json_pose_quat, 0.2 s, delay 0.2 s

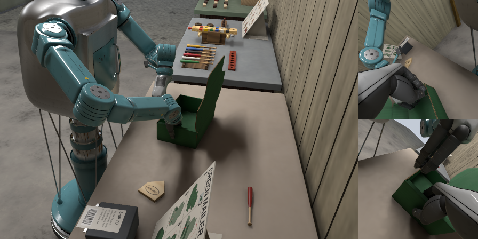R 439 -103 38, 1 2 -100, 9 100 2, 3, tips 16 44 121, 20 63 122, 4 61 128. L 371 -55 121, 5 8 -100, -4 100 8, 0, tips 14 -42 123, 22 -51 126, 4 -49 125. Base. Camera 669 -1133 777, -17 83 -53, 98 22 3
{"right": {"position": [0.439, -0.103, 0.038], "rotation": [0.004, 0.047, 0.999, 0.010], "gripper": 0.003, "thumb": [0.016, 0.044, 0.121], "index": [0.020, 0.063, 0.122], "middle": [0.004, 0.061, 0.128]}, "left": {"position": [0.371, -0.055, 0.121], "rotation": [0.025, -0.021, 0.999, 0.042], "gripper": 0.000, "thumb": [0.014, -0.042, 0.123], "index": [0.022, -0.051, 0.126], "middle": [0.004, -0.049, 0.125]}, "base": [0.000, 0.000, 0.000]}

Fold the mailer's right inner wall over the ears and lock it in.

{"right": {"position": [0.436, -0.106, 0.026], "rotation": [-0.001, 0.048, 0.999, 0.002], "gripper": 0.000, "thumb": [0.020, 0.071, 0.105], "index": [0.020, 0.055, 0.120], "middle": [0.005, 0.039, 0.118]}, "left": {"position": [0.384, -0.088, 0.099], "rotation": [0.026, 0.026, 0.998, 0.042], "thumb": [0.015, -0.045, 0.123], "index": [0.022, -0.049, 0.125]}}
